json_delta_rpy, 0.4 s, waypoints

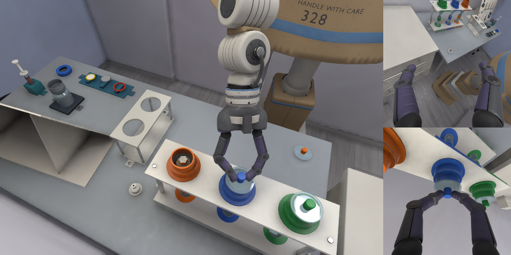R 646 -200 262, 55 19 -81, -33 94 0, 14, tips 0 -15 146, 0 16 146. L 273 339 358, 40 -68 -61, -63 -69 36, 126, tips 0 75 146, 0 -74 147. Base. Camera 859 -237 688, -57 -17 -80, -27 96 -2

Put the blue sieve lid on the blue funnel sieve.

{"right": {"position": {"x": 0.1, "y": -0.1, "z": 0.2}, "grip": 0.26, "thumb": {"thumb_x": 0.0, "thumb_y": -12.8, "thumb_z": 0.3}, "index": {"index_x": 0.0, "index_y": 11.9, "index_z": 0.3}}, "left": {"position": {"x": 0.1, "y": -0.2, "z": 0.0}}, "base": {"forward": -0.1, "left": -0.2, "turn_left": 0.0}}
